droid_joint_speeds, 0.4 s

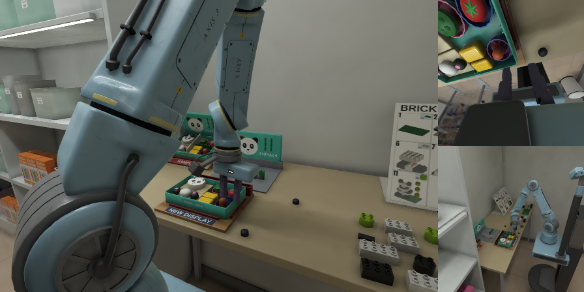R joints 25 29 33 134 -38 31 32, 409 20 81, -5 4 -100, -13 -99 -3, 27. Torso joints 523. Base. Camera -58 -221 367, 84 46 -30, 47 -88 -3

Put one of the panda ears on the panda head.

[-0.13, 0.03, -0.54, 0.31, -0.44, -0.63, 0.15, 0.62, 0.000, 0.000, 0.000, 0.000]
